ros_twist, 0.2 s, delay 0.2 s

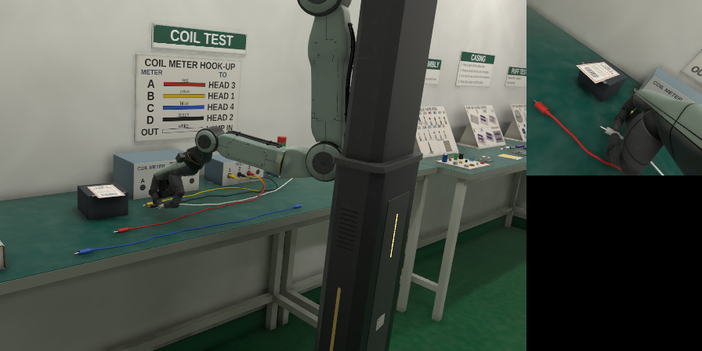R 478 131 32, 0 16 -99, 100 1 0, 0, tips 22 43 128, 26 66 130, 8 54 76, -14 51 68. Base. Camera -566 1073 510, 57 -78 -25, -79 -60 8

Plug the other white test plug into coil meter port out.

twist: {linear: {x: 0.003, y: -0.011, z: 0.017}, angular: {x: 0.00, y: 0.00, z: -0.07}}
gripper: {position: 0.000}
thumb: {thumb_x: 0.000, thumb_y: 0.000, thumb_z: 0.000}
index: {index_x: 0.000, index_y: 0.000, index_z: 0.000}
middle: {middle_x: 0.000, middle_y: 0.000, middle_z: 0.000}
ring: {ring_x: 0.000, ring_y: 0.000, ring_z: 0.000}
cmd_vel: {linear: {x: 0.000, y: 0.000}, angular: {z: 0.00}}
